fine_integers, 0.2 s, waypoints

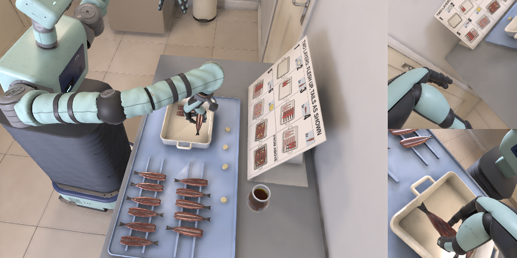R 619 -78 70, 34 2 -94, -94 -8 -34, 12, tips 13 22 104, 13 56 105, 5 36 59. L 434 324 225, 0 0 -100, -100 0 0, 81, tips 13 10 103, 18 -89 104, 3 -90 105. Base. Camera 725 -654 827, -12 58 -81, 98 20 0
61929,-7769,7021,-21132,19474,-3517,1159,1313,2195,10414,1318,5606,10494,529,3621,5869,43375,32357,22465,22209,-22202,-21,8060,1277,1035,10331,1780,-8907,10424,343,-8957,10523,0,0,0

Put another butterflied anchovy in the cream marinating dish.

61966,-6997,6750,-20964,19548,-3486,0,1323,2441,10392,1381,5329,10479,523,3620,5858,43417,32317,22459,22207,-22205,-25,8060,1277,1034,10331,1780,-8908,10424,343,-8957,10524,0,20,-1
